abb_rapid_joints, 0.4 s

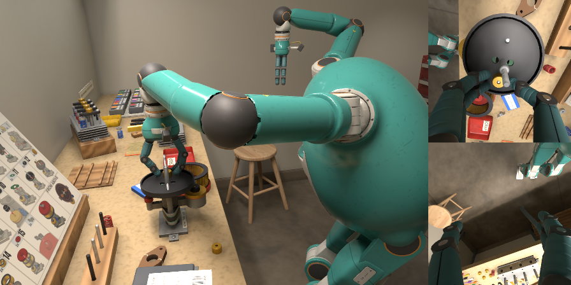R joints 103 135 -53 132 128 -101 -60, 247 -401 1082, 0 0 -100, 0 100 0, 126, tips 0 -75 146, 12 74 147, -12 74 147. L joints 107 85 -70 106 -75 94 79, 475 295 992, -1 0 -100, 85 52 -1, 30, tips 0 23 145, 12 -23 147, -12 -24 147. Torso joints 417. Base. Camera 125 1020 1374, 27 -89 -37, -96 -26 -6
T_ROB_R: MoveAbsJ [103.1,134.6,-53.5,131.8,127.7,-101.3,-60.3], vmax, fine, tool0;
T_ROB_R: g_MoveTo 126.1;
T_ROB_R: Set_thumb [0.0,-74.9,145.6];
T_ROB_R: Set_index [11.5,73.6,146.7];
T_ROB_R: Set_middle [-11.5,73.6,146.7];
T_ROB_L: MoveAbsJ [107.1,84.7,-70.0,106.2,-75.4,94.4,78.5], vmax, fine, tool0;
T_ROB_L: g_MoveTo 29.6;
T_ROB_L: Set_thumb [0.0,23.3,145.4];
T_ROB_L: Set_index [11.5,-23.3,146.7];
T_ROB_L: Set_middle [-11.5,-23.6,146.7];
Set_torso [416.8];
Set_base [0.0,0.0,0.0];

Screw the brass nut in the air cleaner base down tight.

T_ROB_R: MoveAbsJ [103.1,134.6,-53.5,131.7,127.7,-101.3,-60.4], vmax, fine, tool0;
T_ROB_L: MoveAbsJ [110.1,85.3,-73.8,106.6,-74.7,93.0,114.9], vmax, fine, tool0;
T_ROB_L: g_MoveTo 30.8;
T_ROB_L: Set_thumb [0.0,24.3,145.7];
T_ROB_L: Set_index [11.5,-23.4,146.6];
T_ROB_L: Set_middle [-11.5,-24.1,146.7];
Set_base [-0.1,0.1,0.0];
